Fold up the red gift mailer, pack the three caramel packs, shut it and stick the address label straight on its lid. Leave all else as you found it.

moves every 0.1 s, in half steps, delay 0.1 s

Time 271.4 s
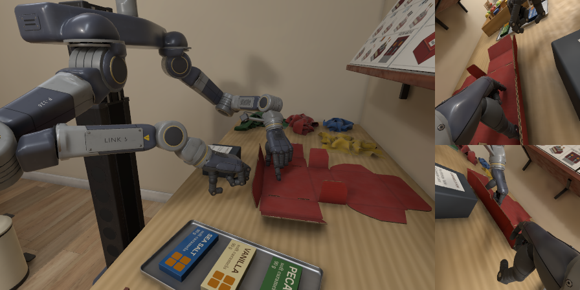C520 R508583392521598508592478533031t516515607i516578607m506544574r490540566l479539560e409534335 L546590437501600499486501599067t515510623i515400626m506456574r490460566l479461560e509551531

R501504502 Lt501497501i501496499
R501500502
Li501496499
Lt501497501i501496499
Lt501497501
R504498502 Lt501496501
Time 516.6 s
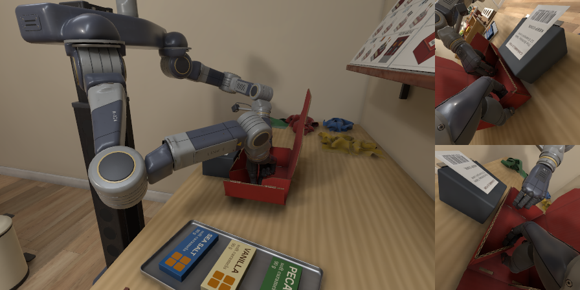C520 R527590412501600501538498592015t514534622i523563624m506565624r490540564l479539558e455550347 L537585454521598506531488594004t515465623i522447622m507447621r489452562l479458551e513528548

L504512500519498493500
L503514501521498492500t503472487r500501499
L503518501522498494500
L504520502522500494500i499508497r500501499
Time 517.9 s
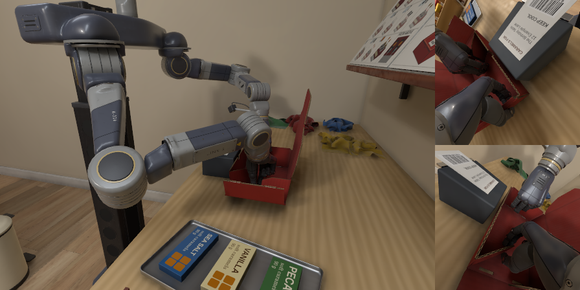C520 R527590412501600502538498592015t514534622i523563624m506565624r490540564l479539558e455550347 L537586454528592528528465589005t516465623i523445623m506444622r489455559l479458551e522519538

R497526495497498502500 L500502504479502503500i498512495m500511494r500501498
R504518500497494502500 L500502504477502504500
R514508504497492502500 L500502504476500502500t504469485m500509495r500501499
R514498504497494499500 L500504507482498501500t504467484i499509496m500506497
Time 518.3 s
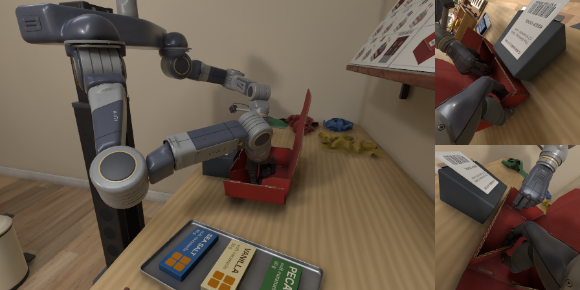C520 R528590412500600501536499593015t515533622i523562624m506565624r490540564l479539558e456550347 L537585454526596512531480593004t516465623i522446623m506447621r489455558l479458551e516525546

R504490502 L499504505i499507497m500504498
R498490501
Lt502467484i499509496m499505497r501501499
R497498499500500500500t500497501i500501500m500501500r500500502l500500502 Lm499506497
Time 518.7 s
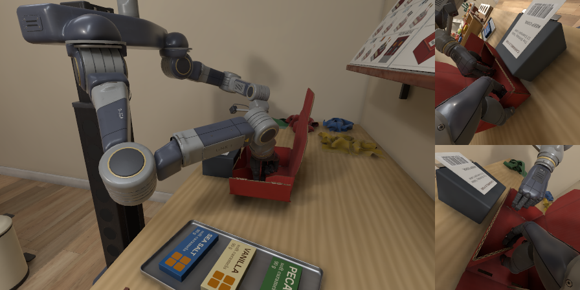C520 R530588413500600500534500594022t515529623i523566625m506566625r490540564l479539558e459549348 L538585455526596506530486594004t517465623i522446623m507447622r489455557l479458551e512527549

R498500501 L497506499
Rt501496501
R500496500t501493501i500504500m500504500
R499466503t501483500i500512500m500513500
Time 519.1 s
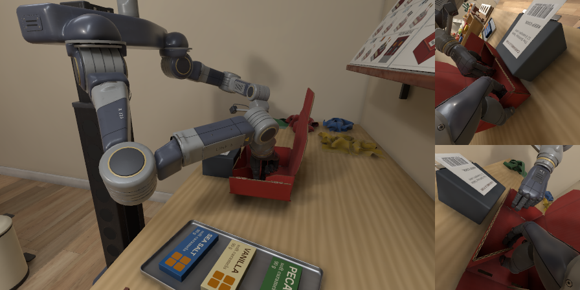C520 R529588413500600500534500594025t514527624i523567625m506567625r490540566l478539560e459548348 L538585455526596506530487594004t517465623i522446623m506447621r490455557l479458551e512527549

R501432506t501478500i500516500m500516500e523466489
R507418508t500487500e532454488
R514418513499502498500t500496500e535456493
R524426525498512497500t500502500e541460504
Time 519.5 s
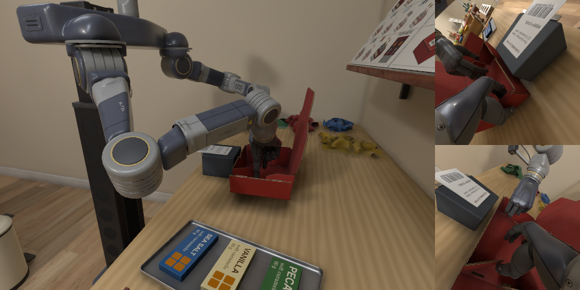C520 R530575414500600500534500594059t515507625i523582626m506582625r490540566l478539560e463542346 L538585455526597505530487595004t517465623i522446623m506447621r490455557l479458551e512527549

R534438538495524491500e545462511
R541456550492536486500e548464518
R547474561491542484500e554466529
R548490567488542484500
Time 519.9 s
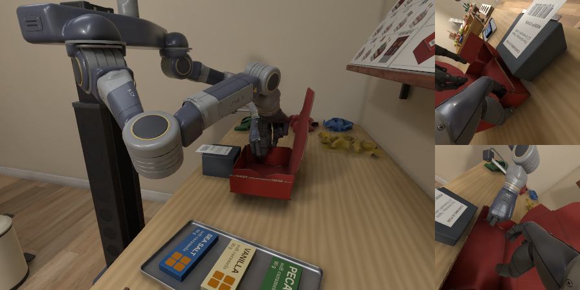C520 R538562422506600495550501587059t515509625i523583625m506584625r490540566l478539560e473533348 L538585455526597505530487595004t517465623i522446623m506447621r490455557l479458551e512527549

R543504570487540482500
R535522572487534482500
R525534567486526485500 Lt501468484m500505498r500501499
R511524540492516491500
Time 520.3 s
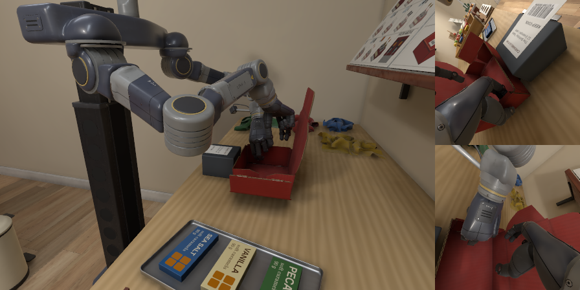C520 R548562437515597483573501568059t515509625i523583625m506584625r490540566l478539560e486528360 L538585455526597505530487595004t517465623i522446623m506447621r490455557l479458551e512527549

R503510512
hold
hold
hold
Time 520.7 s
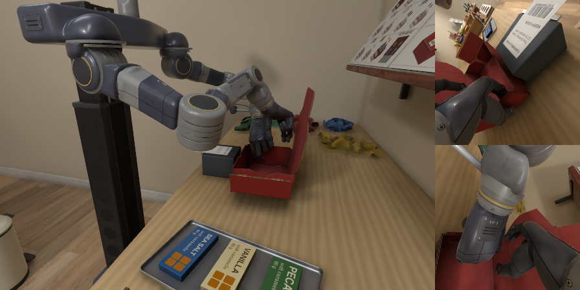C520 R550565442517596479578500563059t515509625i523583625m506584625r490540566l478539560e490529366 L538585455526597505530487595004t516465623i522446623m506446622r490456556l479458551e512527549

hold
R498500497
hold
R496500498
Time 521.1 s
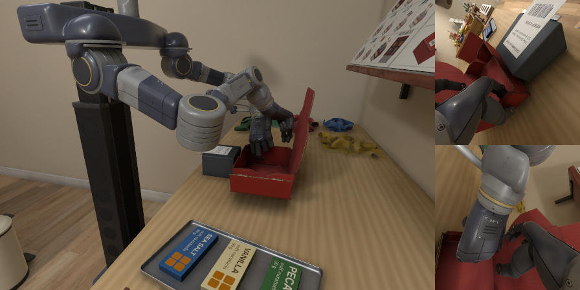C520 R550565442518596479578500563059t515509625i523583625m506584625r490540566l478539560e490529365 L538585455526597505530487595004t516465623i522446623m506446622r490456556l479458551e512527549

hold
hold
hold
R500504507
R502510515
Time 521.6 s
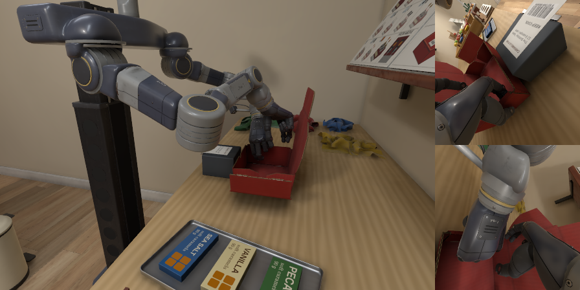C520 R550565442518596479578500563059t515509625i523583625m506584625r490540566l478539560e490529365 L538585455526597505530487595004t516465623i522446623m506446622r490456556l479458551e512527549

R500514512
R499516505
R500514500e500500500
R499512498 Lt500468484m499505498
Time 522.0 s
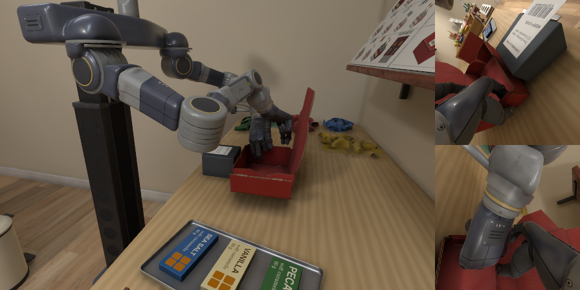C520 R550568445517596479578500563059t515509625i523583625m506584625r490540566l478539560e490531367 L538585455526597505530487595004t516465623i522446623m506446622r490456556l479458551e512527549

R499512498
R497514499
R498512497
R498512497
